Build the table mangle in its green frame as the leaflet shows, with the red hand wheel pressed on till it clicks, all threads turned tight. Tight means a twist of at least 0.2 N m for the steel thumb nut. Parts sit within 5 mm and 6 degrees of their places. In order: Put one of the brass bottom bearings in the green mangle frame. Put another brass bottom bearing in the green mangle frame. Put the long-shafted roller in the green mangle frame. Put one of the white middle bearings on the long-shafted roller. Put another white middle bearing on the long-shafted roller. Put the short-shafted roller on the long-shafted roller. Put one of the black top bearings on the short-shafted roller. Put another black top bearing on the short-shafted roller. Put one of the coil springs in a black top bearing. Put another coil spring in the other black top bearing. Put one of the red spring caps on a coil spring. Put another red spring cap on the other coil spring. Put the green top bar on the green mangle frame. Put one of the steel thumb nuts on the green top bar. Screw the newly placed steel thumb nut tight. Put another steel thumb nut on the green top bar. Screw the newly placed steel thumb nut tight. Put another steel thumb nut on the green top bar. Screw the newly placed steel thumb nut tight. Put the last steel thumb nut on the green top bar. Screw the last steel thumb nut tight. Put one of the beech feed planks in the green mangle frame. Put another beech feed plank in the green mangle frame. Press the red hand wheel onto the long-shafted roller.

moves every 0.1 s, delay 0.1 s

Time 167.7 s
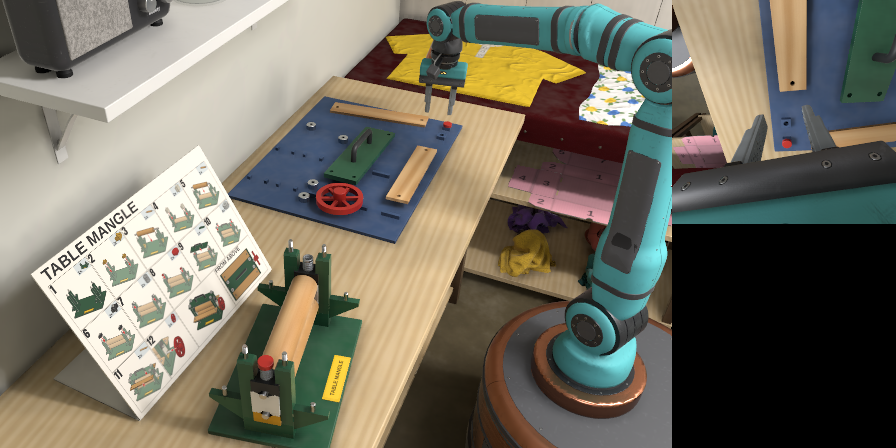C538 R572703635499600500403500526046

R525518558501510500500
R523522555501509499500
R520523549500508499500
R515524535500506499500
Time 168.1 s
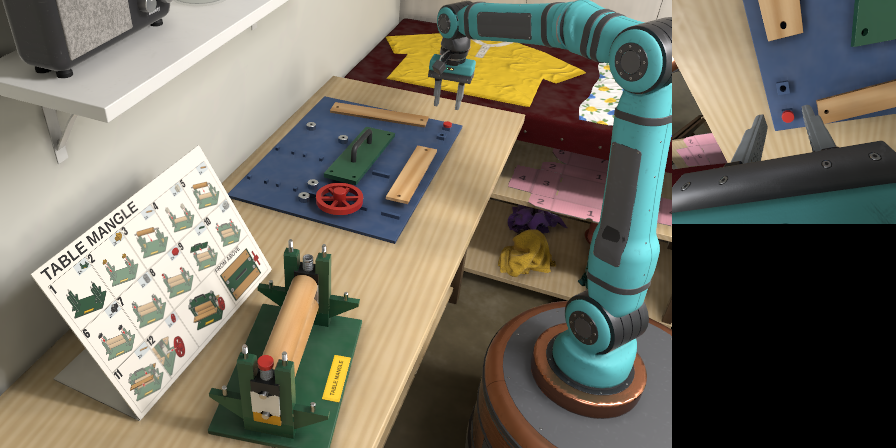C538 R579709653500600500407500536046

R509520521
R504512508501502500500
hold
R500500500
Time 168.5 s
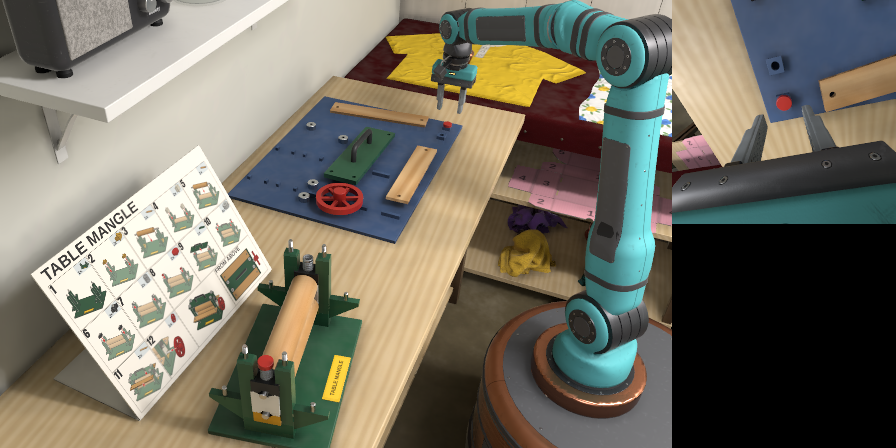C538 R582716661500600500409500540046

hold
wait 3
R500498497
hold
hold
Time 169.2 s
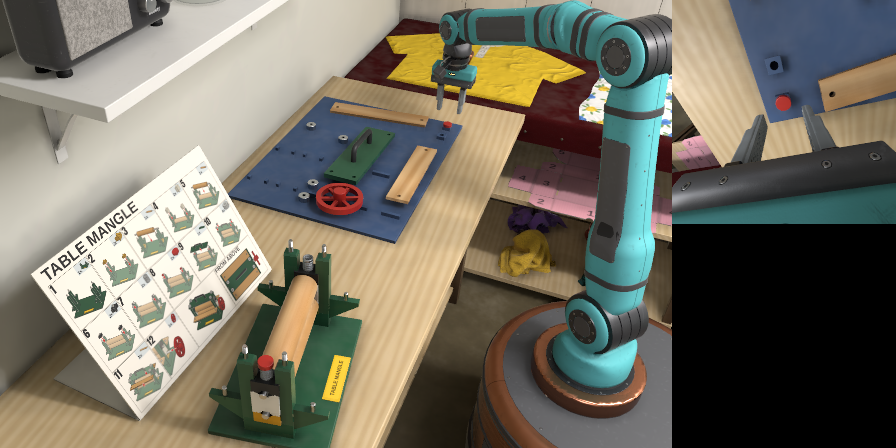C538 R582716661500600500409500540046

hold
hold
R501507499
R501515499
R501522499
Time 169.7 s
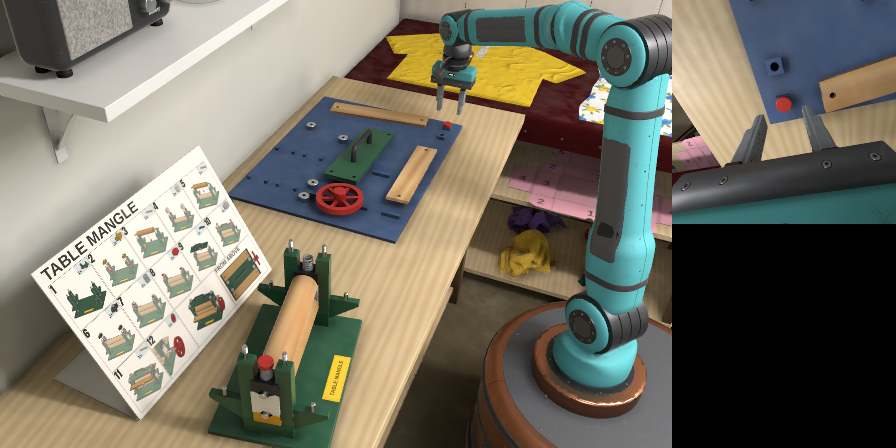C538 R582718660500600500409500540046

R501523499
R501520499
R501516499
R500509499
